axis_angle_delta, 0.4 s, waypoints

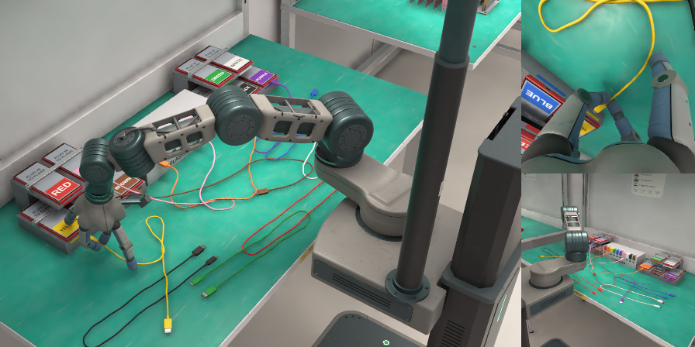R 584 389 46, 18 0 -98, -1 100 0, 0, tips 0 -9 158, 97 0 156, 0 10 158, -97 0 156. Base. Camera -368 1107 1201, 44 -63 -64, -82 -58 0

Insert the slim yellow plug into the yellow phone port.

position: 2.7 0.1 -0.2; rotation: -0.02 0.01 1.00 0.5; gripper: 0.0; thumb: 0.0 1.2 -0.6; index: 0.0 0.0 0.0; middle: 0.0 -1.8 -1.0; ring: 0.0 0.0 0.0
base: 0.0 0.0 0.0
